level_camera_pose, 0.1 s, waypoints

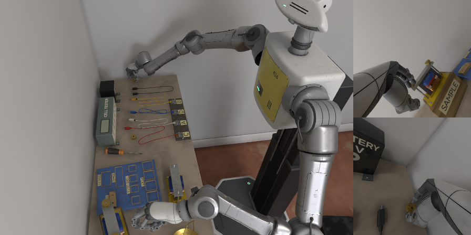R -287 1084 1433, 3 100 7, -85 -1 53, 10, tips 16 33 134, 17 72 135, 7 47 71, -11 44 63. L -104 885 367, -51 84 -20, 86 50 -8, 39, tips 14 -23 134, 26 -78 136, 7 -78 135, -11 -43 71. Base. Camera 1109, 0 71 70, 100 0 0
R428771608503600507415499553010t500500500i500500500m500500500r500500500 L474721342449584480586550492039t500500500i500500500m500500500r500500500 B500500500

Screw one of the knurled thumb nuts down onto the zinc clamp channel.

R428749608502600507415498553000t501513496i502487497m500501497r500502497 Lt500501500r500500499
